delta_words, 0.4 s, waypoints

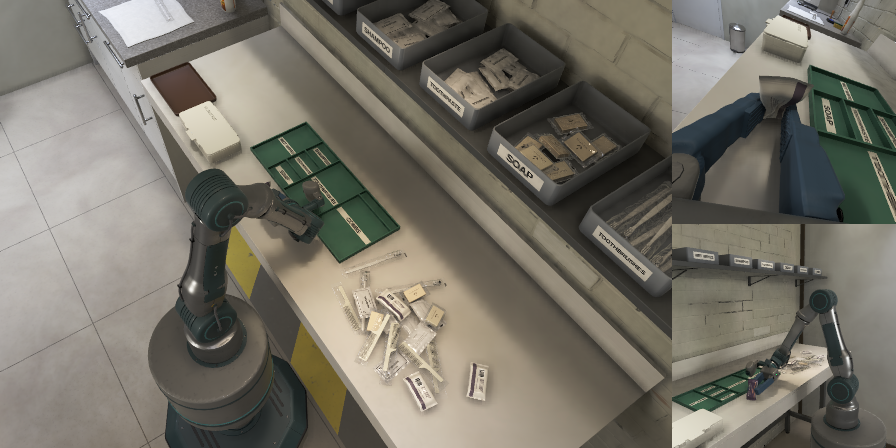R -203 1382 1101, -51 39 77, 83 -2 56, 23. Base. Camera 1422, 0 81 58, 100 0 0

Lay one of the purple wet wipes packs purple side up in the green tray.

R left 1 down 5 tipaway 1 tipleft 1 close 1 B500500500
